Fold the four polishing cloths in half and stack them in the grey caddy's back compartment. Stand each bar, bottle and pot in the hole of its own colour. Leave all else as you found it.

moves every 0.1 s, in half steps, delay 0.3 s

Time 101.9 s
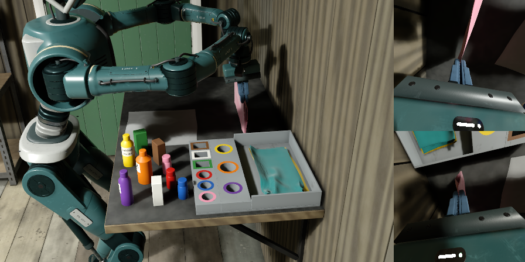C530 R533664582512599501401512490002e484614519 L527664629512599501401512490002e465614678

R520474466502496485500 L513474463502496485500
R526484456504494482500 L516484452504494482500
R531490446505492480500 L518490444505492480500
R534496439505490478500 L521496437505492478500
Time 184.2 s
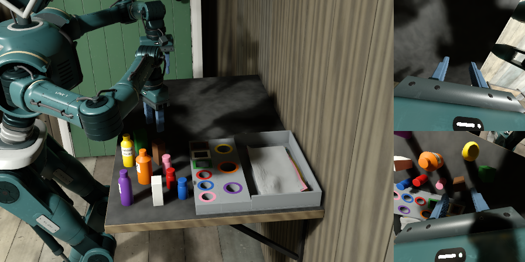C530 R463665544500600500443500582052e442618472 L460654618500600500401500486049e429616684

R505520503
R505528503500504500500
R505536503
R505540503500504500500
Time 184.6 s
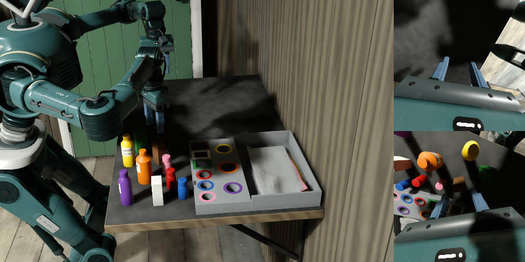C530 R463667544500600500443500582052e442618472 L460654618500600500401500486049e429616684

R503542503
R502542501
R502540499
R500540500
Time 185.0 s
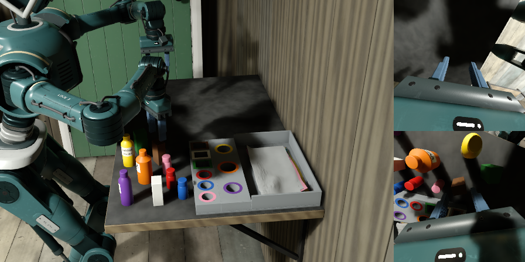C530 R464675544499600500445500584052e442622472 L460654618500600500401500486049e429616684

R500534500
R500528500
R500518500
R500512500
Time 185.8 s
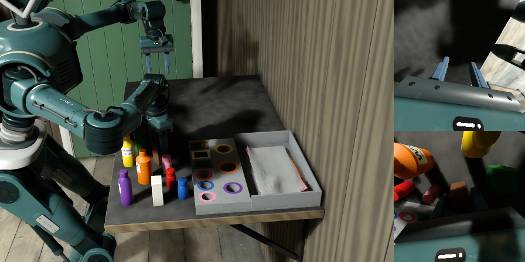C530 R464687544500600500445500584052e442628473 L460654618500600500401500486049e429616684

R500500500500500500495
hold
R500500500500500500495
R500500500500500500495
hold
R500500500500500500495
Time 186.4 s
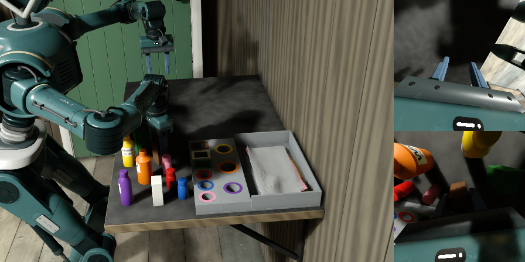C530 R464687544500600500445500584047e442628473 L460654618500600500401500486049e429616684

hold
R500500500500500500495
hold
hold
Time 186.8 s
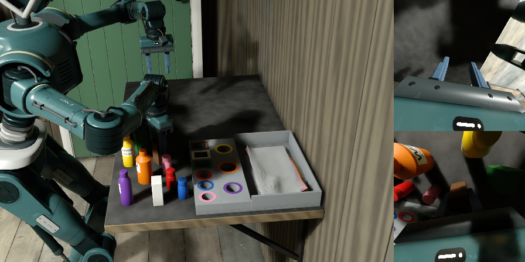C530 R464687544500600500445500584038e442628473 L460654618500600500401500486049e429616684

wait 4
R500494500
R500486500
R500472500
R500462500
R502456501502498499500e502472499
R507454502502494499500e502476499
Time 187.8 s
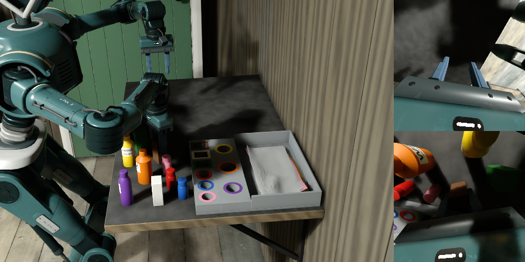C530 R464685544500600500445500584038e442628473 L460654618500600500401500486049e429616684

R513462503500488500500e506484507
R522472505500480500500e509486512
R529486509500472500500
R536496511499466498500
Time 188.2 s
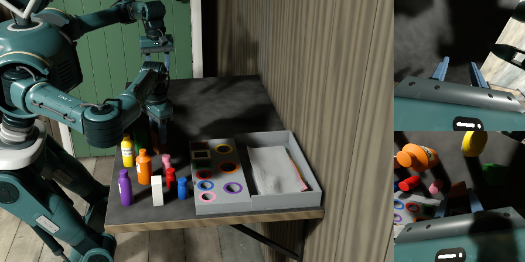C530 R465676545500600501443499582038e442623472 L460654618500600500401500486049e429616684

R538498511499464498500
R540500510499462498500
R540500510500462500500
R540500510500462500500
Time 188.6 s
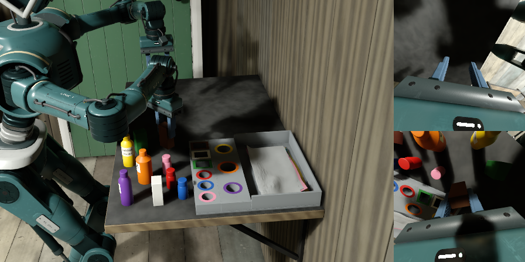C530 R472674547500600500427500568038e444621476 L460654618500600500401500486049e429616684

R538500511501464498500
R538500511501462498500
R540500510500462500500
R540498510500462500500
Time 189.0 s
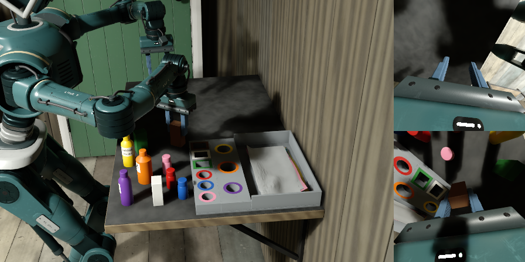C530 R480674549500600500411500545038e447622480 L460654618500600500401500486049e429616684

R538498511499464498500
R538500511499464498500
R534500510500466500500
R529500507500472500500
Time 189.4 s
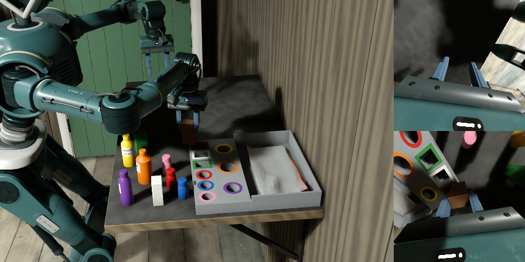C530 R488674551500600500402500519038e450622485 L460654618500600500401500486049e429616684

R520500505499482498500e505490511
R513500503499488498500
R507498502
hold
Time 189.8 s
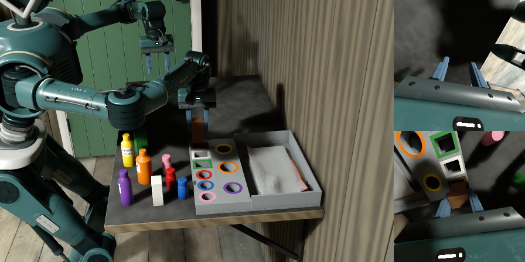C530 R495674553500600500400500497038e452622490 L460654618500600500401500486049e429616684

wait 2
R498500499
R498504499501498502500
R496508501
R496510501
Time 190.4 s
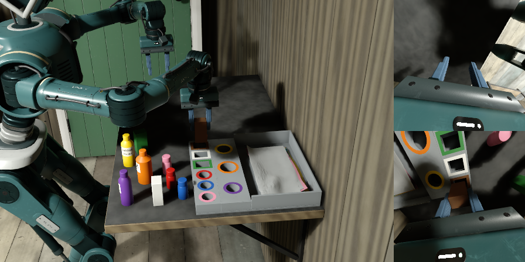C530 R496674553500600500400500493038e453621491 L460654618500600500401500486049e429616684

R496510501
R498510499
R500508500
R500504500
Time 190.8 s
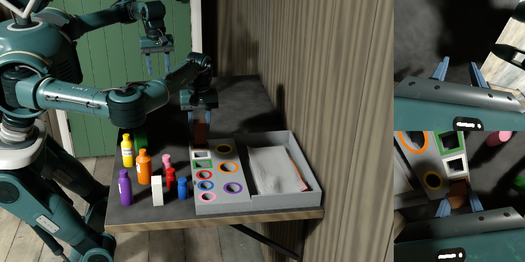C530 R496676553499600500400499492038e453622491 L460654618500600500401500486049e429616684

hold
hold
R500502500
R500504500
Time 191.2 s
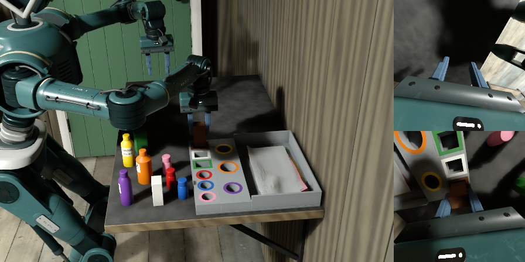C530 R495677553499600500400499492038e453622491 L460654618500600500401500486049e429616684

R500506500
R500508500
R500508500
R500508500
R500506500
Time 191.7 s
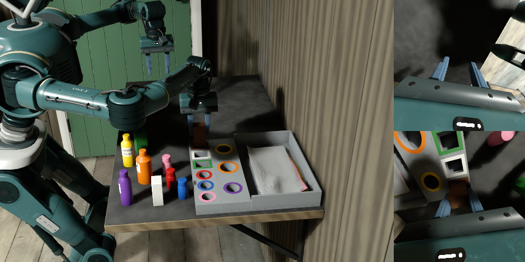C530 R495678553500600500400500492038e453623491 L460654618500600500401500486049e429616684

R500506500
R500506500
R500508500
R500508500
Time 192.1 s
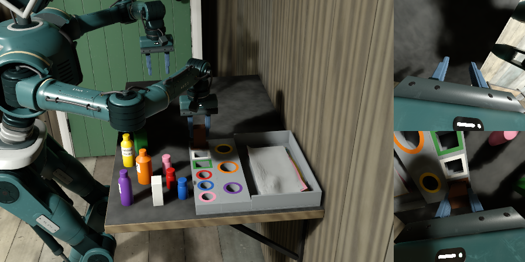C530 R495680553499600500400499492038e453624491 L460654618500600500401500486049e429616684

R500508500
R500506500
R498506501
R498508501
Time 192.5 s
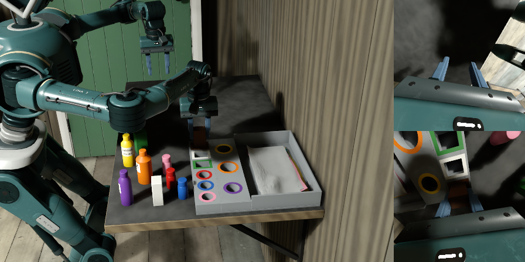C530 R495682553500600500400500492038e453625491 L460654618500600500401500486049e429616684

R500508500
R500508500
R500506500
R500506500
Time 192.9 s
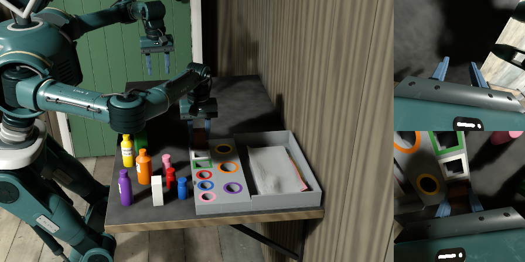C530 R495683553500600500400500492038e453625491 L460654618500600500401500486049e429616684

R500506500
R500508500
R500508500
R500500500
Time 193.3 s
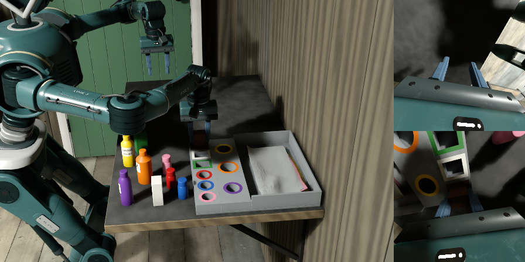C530 R495685553500600500400500492038e453626491 L460654618500600500401500486049e429616684

hold
hold
hold
hold
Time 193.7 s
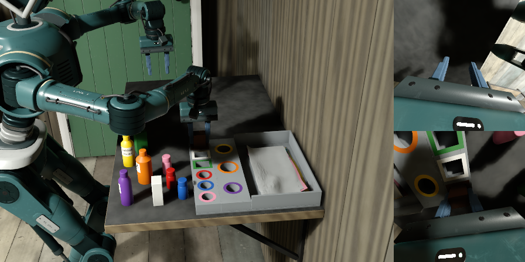C530 R495686553500600500400500492038e453627491 L460654618500600500401500486049e429616684

hold
R500500500500500500511
hold
R502500499
hold
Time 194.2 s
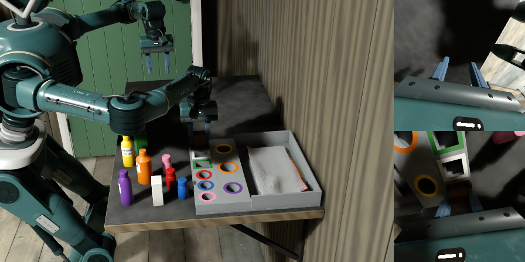C530 R495686553500600500400500492039e453627491 L460654618500600500401500486049e429616684

R500500500
hold
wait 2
R500494500
R500486500
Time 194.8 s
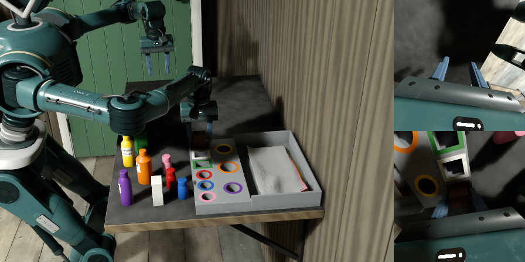C530 R495686553500600500400500492049e453627491 L460654618500600500401500486049e429616684

R500474500
R499464498
R497456495498504501500
R493456489498508501500
R489464480500516500500
